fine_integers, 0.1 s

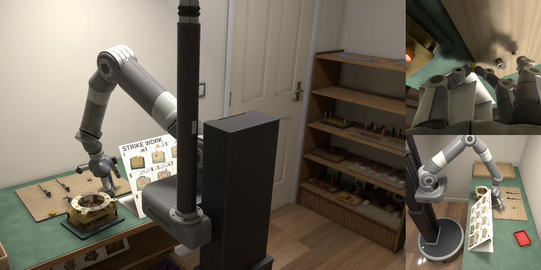R 590 52 52, 1 -30 -96, 87 -46 15, 5, tips 0 -17 175, 30 100 174, 0 12 177, -30 95 176. Base. Camera -746 699 842, 71 -61 -35, -65 -76 3
58995,5177,5201,24750,14577,-2136,528,0,-1687,17522,3034,10038,17442,0,1171,17736,-3034,9461,17606,0,0,0

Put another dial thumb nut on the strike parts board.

59176,5323,5288,25216,13804,-2080,0,0,-1078,17290,3034,10000,17463,0,383,17419,-3034,9538,17602,1,4,3
